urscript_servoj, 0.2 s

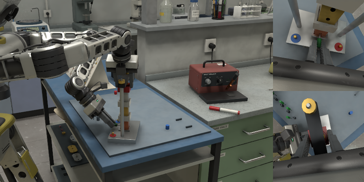R joints 101 11 -92 71 -70 74 -28, 503 62 222, 2 38 -92, 100 -5 0, 44. L joints 90 26 -118 121 -150 75 111, 450 66 53, 68 -5 -73, -5 -100 1, 10. Torso joints 432. Base. Camera 627 -1059 607, -6 94 -34, 100 7 0
servoj([1.7605, 0.1840, -1.5983, 1.2355, -1.2164, 1.2896, -0.4803]) # right
rq_move(154) # right
servoj([1.5709, 0.4554, -2.0640, 2.1045, -2.6224, 1.3120, 1.9334]) # left
rq_move(232) # left
set_torso([0.432])
set_base([0.000, 0.000, 0.0000])

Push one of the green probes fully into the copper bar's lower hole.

servoj([1.7532, 0.1786, -1.6052, 1.2300, -1.2189, 1.2908, -0.4829]) # right
rq_move(174) # right
servoj([1.5711, 0.4555, -2.0576, 2.0688, -2.6159, 1.2851, 1.9110]) # left
rq_move(241) # left
set_base([0.000, 0.000, -0.0002])
